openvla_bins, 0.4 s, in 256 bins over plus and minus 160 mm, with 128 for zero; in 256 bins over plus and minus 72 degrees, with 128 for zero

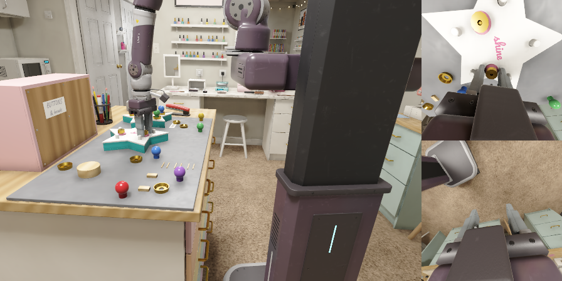R 507 -191 1047, -2 94 34, 13 -34 93, 63. L -245 -34 906, -2 94 34, 45 -29 84, 33. Base. Camera 348, 2 -94 -35

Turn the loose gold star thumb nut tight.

128 128 128 128 128 128 171 128 128 128 130 53 100 89 128 128 128
